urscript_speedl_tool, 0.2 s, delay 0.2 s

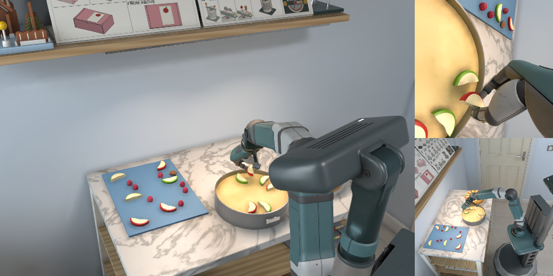R 160 802 1203, 48 80 36, -83 28 48, 10, tips 14 29 124, 16 64 126, 7 44 68. Base. Camera 894, 1 50 87, 100 -1 0

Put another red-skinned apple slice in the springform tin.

speedl(in_tool([0.019, 0.010, 0.031, 0.00, 0.00, 0.00]), a=5)
rq_move(255)
set_thumb([0.000, 0.000, 0.000])
set_index([0.000, 0.000, 0.000])
set_middle([0.000, 0.000, 0.000])
set_base([0.000, 0.000, 0.00])
